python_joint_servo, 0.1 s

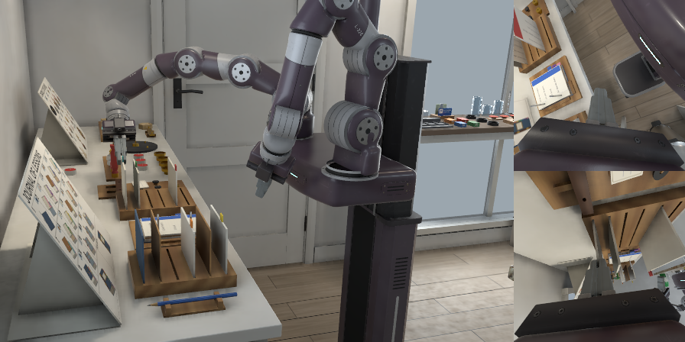R joints 30 62 10 50 -142 -85 47, 538 -311 990, 1 71 -71, -100 1 0, 3. L joints 8 -11 41 137 65 35 -19, 242 96 1006, 3 -52 -85, -77 54 -35, 0. Torso joints 752. Base. Camera 645 1284 1426, -30 -91 -28, -95 30 3
right.servo_j([0.532, 1.084, 0.178, 0.871, -2.476, -1.490, 0.823])
right.gripper.move(0.003)
left.servo_j([0.142, -0.191, 0.708, 2.386, 1.133, 0.616, -0.327])
left.gripper.move(0.000)
torso.move(0.752)
base.move(0.000, 0.000, 0.000)

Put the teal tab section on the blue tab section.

right.servo_j([0.527, 1.018, 0.167, 0.902, -2.474, -1.524, 0.852])
right.gripper.move(0.000)
left.servo_j([0.143, -0.192, 0.710, 2.386, 1.134, 0.616, -0.330])
